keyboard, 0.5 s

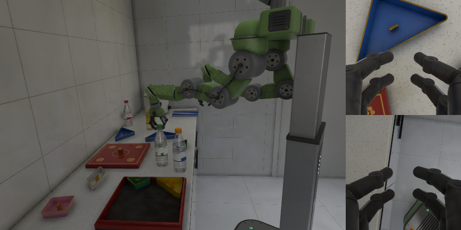R 210 322 1492, -2 91 42, 100 0 3, 27, tips 18 -22 146, 18 22 146, -18 22 146, -18 -22 146. L -109 428 1335, 9 96 28, 96 0 -29, 27, tips 18 22 146, 18 -22 147, -18 -22 146, -18 19 147. Base. Camera 538, -1 26 97, 100 6 0

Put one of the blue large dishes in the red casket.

L> f3 w59 i7 q19 l1
